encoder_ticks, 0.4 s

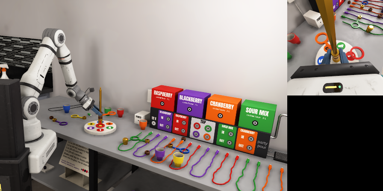R joints 22 31 128 -94 44 -28, 445 -318 970, 2 -75 -66, -100 -3 0, 26. Torso joints 558. Base. Camera -1110 -522 1518, 97 -5 -26, -4 -100 5
2295,2405,3501,982,2544,1727,26,558,0,0,2048

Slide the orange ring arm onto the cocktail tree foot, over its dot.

2295,2405,3501,982,2544,1727,40,558,0,0,2048
